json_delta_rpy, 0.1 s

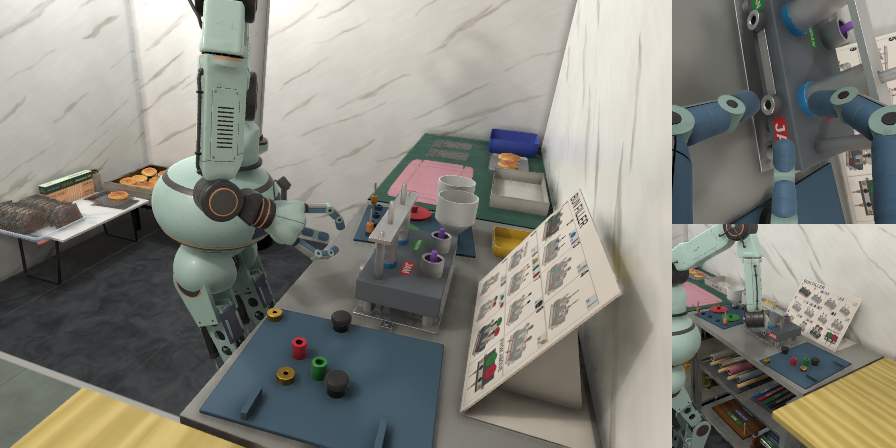R 331 -196 135, 63 63 -45, 77 -53 34, 40, tips 0 -28 146, 24 14 146, -24 14 146. Base. Camera 604 -993 543, -29 87 -41, 94 34 5

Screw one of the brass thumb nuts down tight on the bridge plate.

{"arm": {"position": {"x": -3.7, "y": -5.9, "z": -3.7}, "rotation": {"roll": -6.0, "pitch": 0.0, "yaw": 5.0}}}
